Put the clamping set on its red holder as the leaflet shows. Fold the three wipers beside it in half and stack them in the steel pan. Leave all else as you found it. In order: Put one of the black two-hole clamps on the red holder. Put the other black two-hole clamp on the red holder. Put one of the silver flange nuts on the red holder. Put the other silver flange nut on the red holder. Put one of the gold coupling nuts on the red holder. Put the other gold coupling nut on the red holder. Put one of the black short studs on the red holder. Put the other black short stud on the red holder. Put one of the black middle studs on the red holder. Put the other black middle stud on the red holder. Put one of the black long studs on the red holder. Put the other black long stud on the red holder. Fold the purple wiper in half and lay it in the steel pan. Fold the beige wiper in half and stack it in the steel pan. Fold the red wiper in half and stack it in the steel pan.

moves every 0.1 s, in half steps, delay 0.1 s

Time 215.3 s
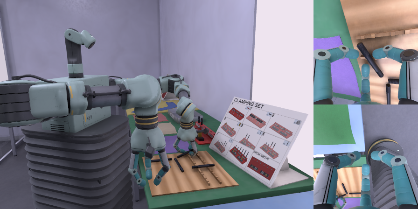C511 R492582395501600500409500541025t500479647i518511647m482510647e426521369 L535617517507597524548518414031t500523633i520488633m480488633e523538569

hold
hold
hold
Lt500495500i496502500m504503500
Lm505503500
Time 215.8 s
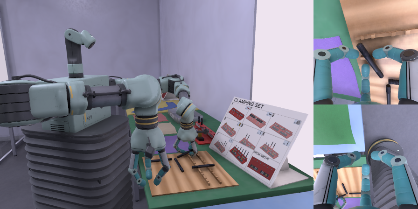C511 R492582395501600500409500541025t500479647i518511647m482510647e426521369 L535617517507597524548518414031t500523633i520488633m480488633e523538569

Lt500495500i496503500
Lt500496500i496503500m505503499
Lt500501500i496503500m505503499
Lt500502500i495502500m505503500
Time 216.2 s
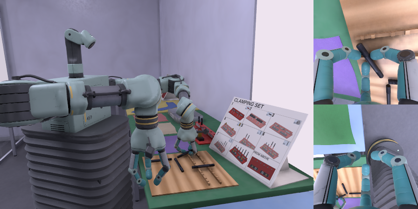C511 R492582395501600500409500541025t500479647i518511647m482510647e426521369 L535617517507597524548518414021t500519633i516491633m484491633e523538569

Li495502500m504503500
Li495502500m504503500
Li496503500m501501500
L499498502i496503500
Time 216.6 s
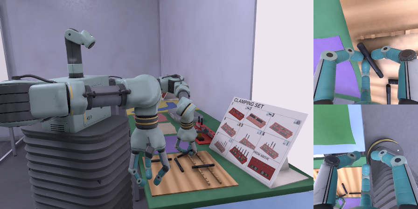C511 R492582395501600500409500541025t500479647i518511647m482510647e426521369 L535617517507597524548518414015t500520633i511493633m489493633e523538569

Li495503500m500500499
Lt500497499i499501499m503502498
Lt500495498i497502497m506504496
Lt500494497i497502496m507504495
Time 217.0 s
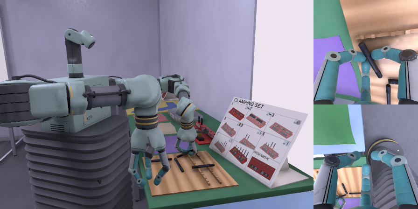C511 R492582395501600500409500541025t500479647i518511647m482510647e426521369 L535617517507597524548518414011t500520633i507495633m489493633e523538569

Li497503496m507505495
Li497504496m507505495
Lt500495497i497504496m508505494
Li497504497
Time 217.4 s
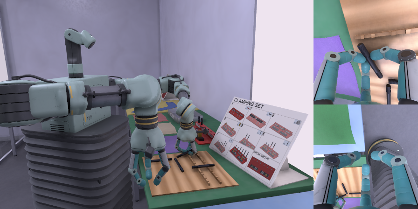C511 R492582395501600500409500541025t500479647i518511647m482510647e426521369 L535617517507597524548518414009t500518632i506495631m490494633e523538569

hold
Lm508506494
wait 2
L502494501t500494497i496505497m509507493
hold
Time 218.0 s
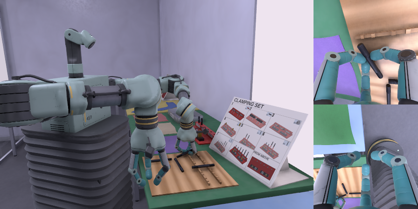C511 R492582395501600500409500541025t500479647i518511647m482510647e426521369 L535617517507597524548518414009t500518632i505495631m490494633e523538569

L502490501m510507492
L499488502
L499488502
L497488501t500495497i499503499m503503497
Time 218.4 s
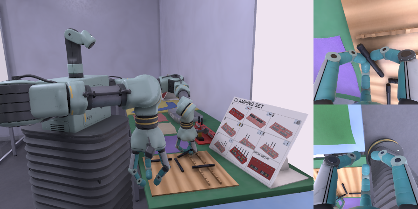C511 R492582395501600500409500541025t500479647i518511647m482510647e426521369 L535617517507597524548518414006t500518632i505495631m493495631e523537570

L497490501
L499488502i500503499
L499490502i500504499
L499490502i499505498m504504496
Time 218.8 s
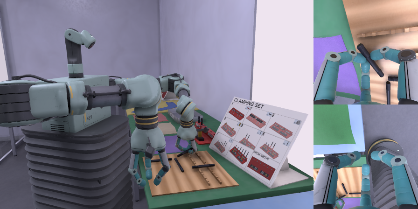C511 R492582395501600500409500541025t500479647i518511647m482510647e426521369 L535615517507597524548518414007t500518632i505495631m492495631e523536570

Lt500493496i497505497m505505496
Li494505495m507504495
hold
hold
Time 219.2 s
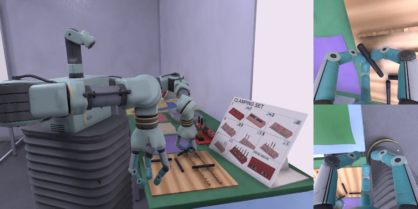C511 R492582395501600500409500541025t500479647i518511647m482510647e426521369 L535614517507597524548518414006t500518632i506496631m493495631e523536570

hold
L499484502
L499466502i494505495m507505494
L497444501
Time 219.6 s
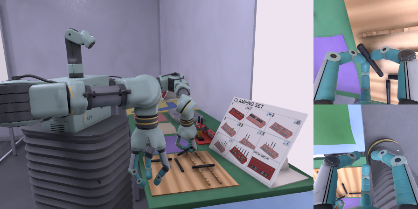C511 R492582395501600500409500541025t500479647i518511647m482510647e426521369 L535614517507597524548518414006t500518632i505495631m493495631e523536570

L498428504
L506420514503500495500
L516422529506500489500
L528440551509500482500
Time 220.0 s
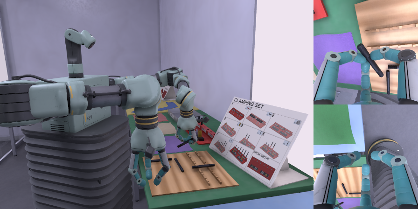C511 R492582395501600500409500541025t500479647i518511647m482510647e426521369 L536602518509597525549518414006t500518632i505495631m493495631e522528571

L537460567512500477500
L543476577514500473500
L546482581515500472500
L548484581516500470500
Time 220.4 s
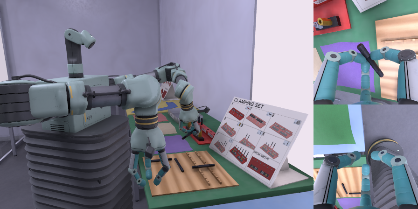C511 R492582395501600500409500541025t500479647i518511647m482510647e426521369 L541595527519593530550517415006t500518632i505495631m493495631e520522577

L546486581516500470500
L545486582514502469500
L543486581515502467500
L542484583515502467500
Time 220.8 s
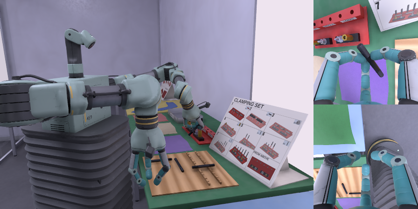C511 R492582395501600500409500541025t500479647i518511647m482510647e426522369 L551593543537584539553515417006t500518632i505495631m493495631e517522585

L542486583517500468500
L540486582515500467500
L538486583518500466500
L534486581516502465500
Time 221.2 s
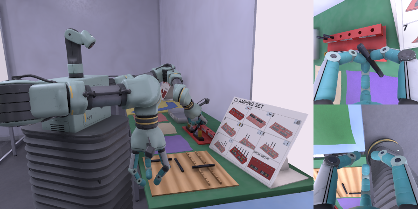C511 R492582395501600500409500541025t500479647i518511647m482510647e426522369 L558591556550573545555513418006t500518632i505495631m493495631e514524594

L532484580516502465500
L531484579516502465500
L529486578516500465500
L525486577518500466500e475540548
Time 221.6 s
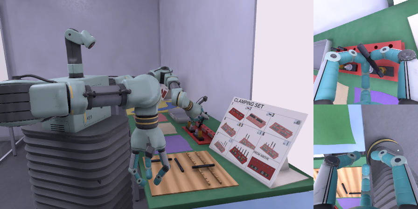C511 R492582395501600500409500541025t500479647i518511647m482510647e426522369 L565588570564557551557509418006t500518632i505495631m493495631e510528603

L522486575518500466500e473544547
L517486575518500466500
L514486573516502465500
L511486569516502465500e468540540
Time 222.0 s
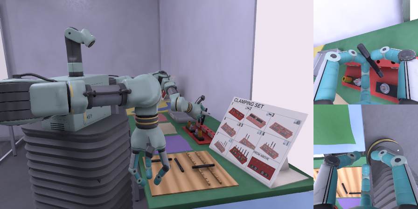C511 R492582395500600500409500541025t500479647i518511647m482510647e426521369 L569586583574538556558506419006t500518632i505495631m493495631e505535611

L509486568516502465500
L506488566516500465500
L505488564515500467500
L502508548513500475500e483532516
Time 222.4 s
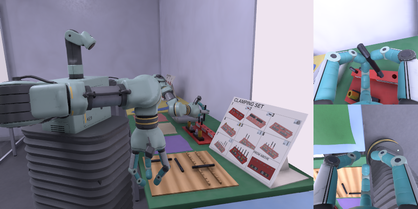C511 R492582396500600500409500541025t500479647i518511647m482510647e426522369 L572583597580515558559501419006t500518632i505495631m493495631e499541618

L498530533509502482500e497532501
L498540517e504532493
L497534505e508522489
L497518501e506512492
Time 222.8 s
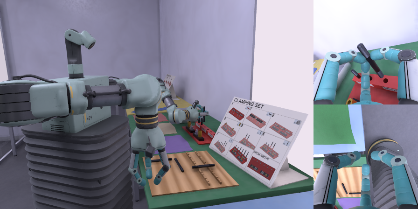C511 R492582396500600500409500541025t500479647i518511647m482510647e426522369 L572588602581504558558500419006t500518632i505495631m493495631e497546620

Le505504494
hold
hold
hold
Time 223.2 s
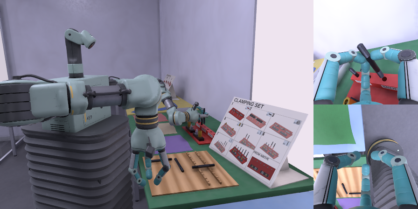C511 R492582396500600500409500541025t500479647i518511647m482510647e426522369 L572589602581503558558500419006t500518632i505495631m493495631e497547620

L498498499
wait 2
L498500499
L498506499
L500510500
L499512502
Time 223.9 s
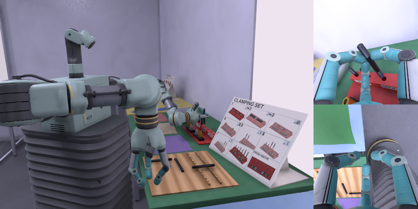C511 R492582396500600500409500541025t500479647i518511647m482510647e426522369 L572590602581504558558500419006t500518632i505495631m493495631e498548619

L499510502
L500510500498500499500
L500510500
L500510500
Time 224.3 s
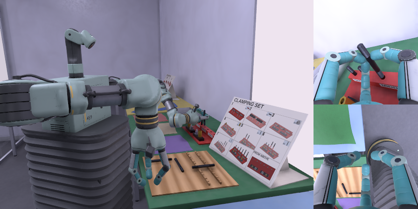C511 R492582396500600500409500541025t500479647i518511647m482510647e426522369 L573593603581504558558499419006t500518632i505495631m493495631e498549619

L499508502
L497506501
hold
hold
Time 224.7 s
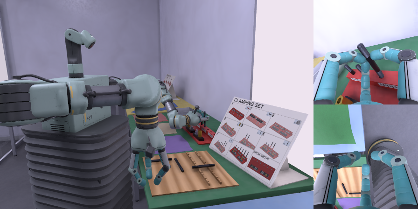C511 R492582396500600500409500541025t500479647i518511647m482510647e426522369 L573595603581504558558499419006t500518632i505495631m493495631e499550618

L498496499
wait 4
L496496498
hold
hold
hold
L498496499
hold
L497498501501498498500
L499498502
L499500502
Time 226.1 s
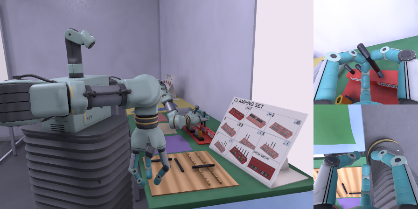C511 R492582396500600500409500541025t500479647i518511647m482510647e426522369 L573595602581504558558499419006t500518632i505495631m493495631e499550618

L500500500
L498502499
L497502501
L497504501
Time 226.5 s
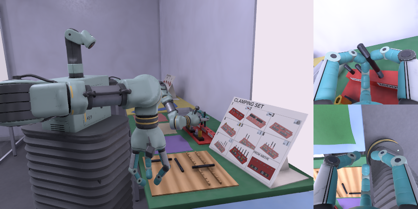C511 R492582396500600500409500541025t500479647i518511647m482510647e426522369 L573596603581503559559499419006t500518632i505496631m493495631e499550617

hold
L498502499
L498502499
L498502499
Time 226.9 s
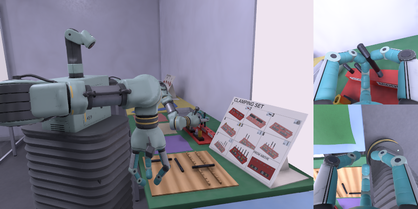C511 R492582396500600500409500541025t500479647i518511647m482510647e426522369 L573597603581503559559499419006t500518632i505496631m493495631e499551617

L498502499
L496502498
L496502498
L497502501
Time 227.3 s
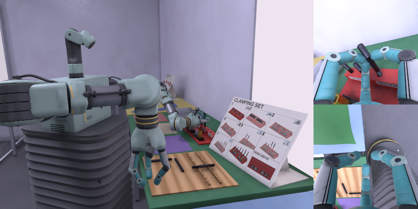C511 R492582396500600500409500541025t500479647i518511647m482510647e426522369 L573597603581503559559499419006t500518632i505496631m493495631e500551617

L497500501
hold
hold
L498498499
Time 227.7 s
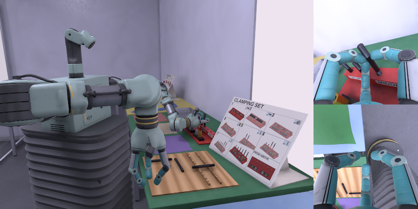C511 R492582396500600500409500541025t500479647i518511647m482510647e426522369 L573598603581503559559499419006t500518632i505496631m493495631e500552616

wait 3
Lt500496498i496503497m504503497
Lt500499500i499500500m501500500
Lt500501500i501499500m499499500
Lt500503500i502499500m498499500
Lt500504499i504499499m497499499
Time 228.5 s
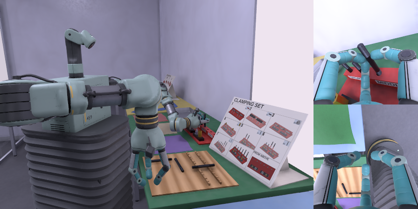C511 R492582396500600500409500541025t500479647i518511647m482510647e426522369 L573599603581503559559499419008t500519633i506494631m492494632e500552616

Lt500507500i510495500m491495500
Lt500505500i511495501m491495501
Lt500501500m492496501
Lt500497500
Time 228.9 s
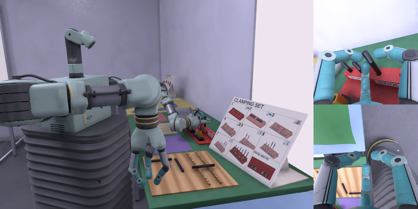C511 R492582395500600500409500541025t500479647i518511647m482510647e426522369 L573598603581503559559499419023t500526633i513491631m486491632e500552616

Lt500496500i503499501
hold
hold
hold
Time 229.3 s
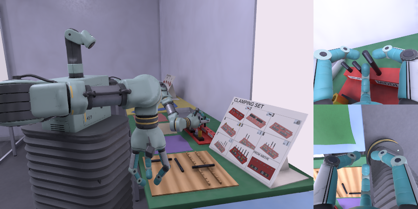C511 R492582395500600500409500541025t500479647i518511647m482510647e426522369 L573598603581503559559499419027t500522633i519489632m482489632e500552616

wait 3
L489484494
L481470488
L471452478499500502500
L466442466498502504500
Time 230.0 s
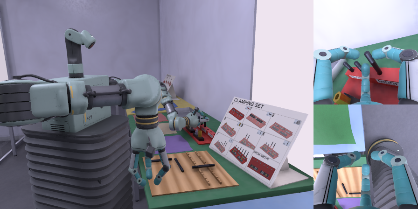C511 R492582396500600500409500541025t500479647i518511647m482510647e426522369 L571596602581503559559499419027t500522633i519489632m482489632e499551617

L469450443495502513500e509484491
L480468422495504522500
L490488407493504530500
L495498402493504535500
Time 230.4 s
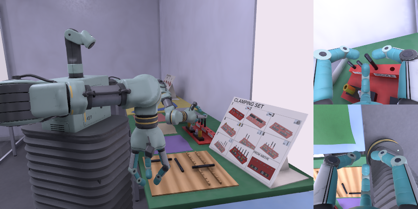C511 R492582396501600500409500541025t500479647i518511647m482510647e426522369 L567589592581512557557502418027t500522633i519489632m482489632e499549617

L493502401490504536500
L491502401490504536500
L489502401490504536500e548480435
L487504400490504536500
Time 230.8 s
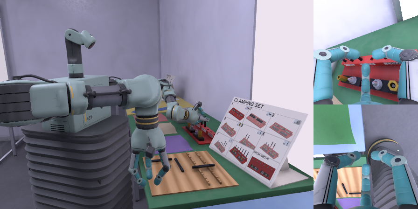C511 R492582395500600500409500541025t500479647i518511647m482510647e426522369 L567590575578532554554509417027t500522633i519489632m481489632e507547609

L485504400489504537500
L483504399489504537500
L483502399491504538500
L481504399492504537500
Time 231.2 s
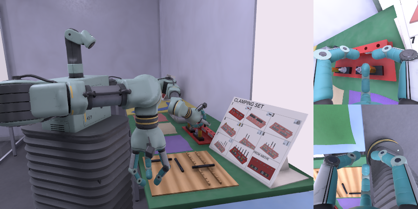C511 R492582395501600500409500541025t500479647i518511647m482510647e426521369 L565592560571549551550515415027t500522633i519489632m481489632e514543597

L481504399490504536500
L478504400490504536500
L478502400490504536500
L478504400490504536500
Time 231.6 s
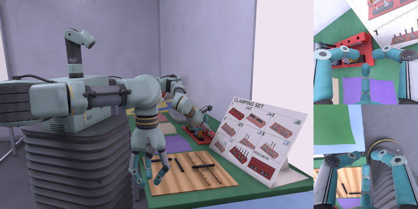C511 R492582395500600500409500541025t500479647i518511647m482510647e426521369 L561594540559567545543521413027t500522633i519489632m481489632e520539583

L478504400490504536500
L480504401490504536500
L479504403490506536500
L477504402489506535500
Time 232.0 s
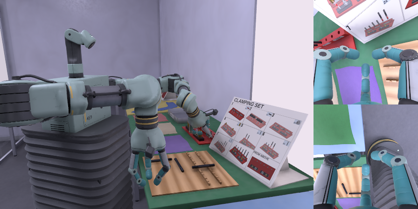C511 R492582395501600500409500541025t500479647i518511647m482510647e426521369 L558595522544580541537525410027t500522633i519489632m481489632e523537569

L477506402489504535500
L477506402490504536500e503522413
L477506402490504536500
L477506402490504536500
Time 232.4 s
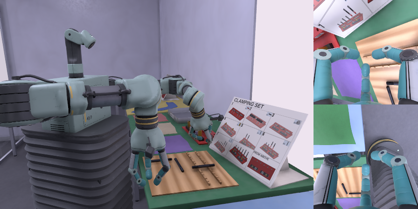C511 R492582395501600500409500541025t500479647i518511647m482510647e426521369 L554597505527590535529527408027t500522633i519489632m481489632e525538556

L479506403489504535500
L478508405489504535500
L478516409490506533500
L478526416490504531500
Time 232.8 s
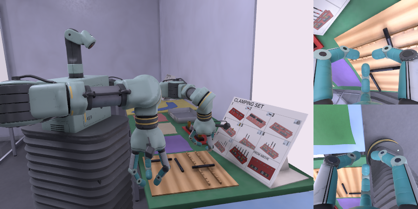C511 R492582395501600500409500541025t500479647i518511647m482510647e426522369 L550599488507596529521527406027t500522633i519489632m481489632e524542540

L484544444493504521500
L490556472496502512500
L495554497
L497540505
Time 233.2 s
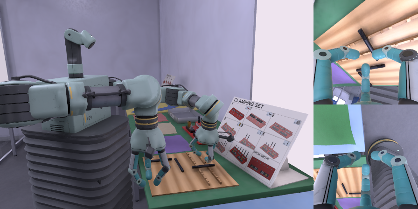C511 R492582395501600500409500541025t500479647i518511647m482510647e426522369 L547607478496597526516526405027t500522633i519489632m481489632e520548528

L499520506
hold
hold
hold
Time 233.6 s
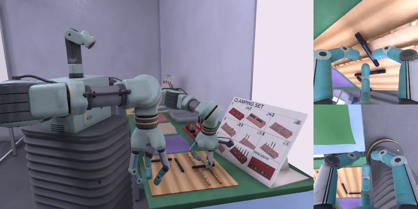C511 R492582395501600500409500541025t500479647i518511647m482510647e426521369 L547611478496597525516526405027t500522633i519489632m481489632e520552528

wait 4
L497498505
hold
hold
hold
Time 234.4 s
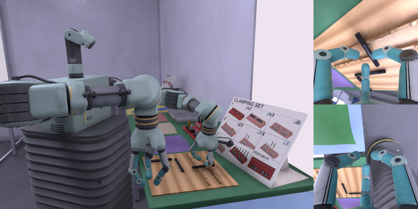C511 R492582395501600500409500541025t500479647i518511647m482510647e426522369 L547611478496597525516526405027t500522633i519489632m481489632e520552528

hold
L498498504
L500500504
L499504506
L499506506
L499508506
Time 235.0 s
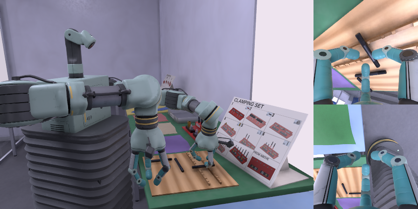C511 R492582395501600500409500541025t500479647i518511647m482510647e426522369 L547612479496597525516526405027t500522633i519489632m481489632e520552528

L499508506
L499510506
L499510506
L499510506
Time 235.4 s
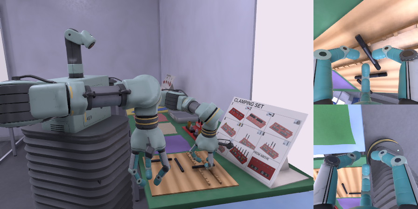C511 R492582395501600500409500541025t500479647i518511647m482510647e426522369 L547614479496597525516526405027t500522633i519489632m481489632e520554529

L499508506
L499508506
L497508505
L497508505
